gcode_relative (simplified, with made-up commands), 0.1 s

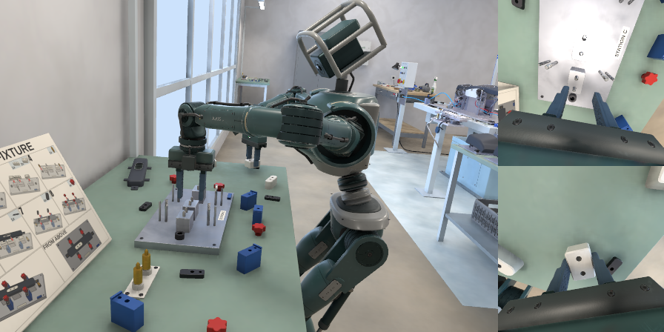R 301 -288 47, 0 0 -100, 63 -78 0, 40. L 439 330 118, 0 0 -100, -100 2 0, 45. Base. Camera 259 1290 482, 3 -96 -28, -100 -5 7

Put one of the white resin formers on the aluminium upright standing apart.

T1 G91 G1 X6.1 Y15.8 Z17.2 A0.1 B0.0 C2.1 S0.0
T2 G91 G1 X-22.7 Y-0.4 Z6.5 A-0.1 B0.2 C-2.7 S44.6
